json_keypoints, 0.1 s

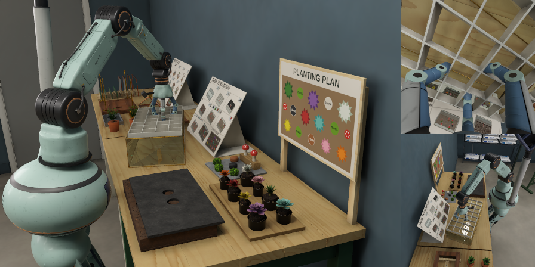R 396 408 141, -1 0 -100, 26 96 -1, 64, tips 0 -44 147, 33 18 147, -34 18 146. Base. Camera 60 -1293 626, 27 91 -32, 95 -30 -4
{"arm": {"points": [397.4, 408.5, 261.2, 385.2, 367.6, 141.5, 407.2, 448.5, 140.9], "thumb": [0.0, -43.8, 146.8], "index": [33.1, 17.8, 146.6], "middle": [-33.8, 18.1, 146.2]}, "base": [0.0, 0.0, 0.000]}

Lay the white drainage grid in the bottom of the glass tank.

{"arm": {"points": [397.6, 408.6, 256.2, 387.1, 374.7, 136.5, 405.3, 441.4, 136.0], "thumb": [0.0, -15.7, 138.7], "index": [15.3, -2.9, 137.9], "middle": [-16.3, -2.2, 138.0]}, "base": [-0.1, 0.0, 0.000]}
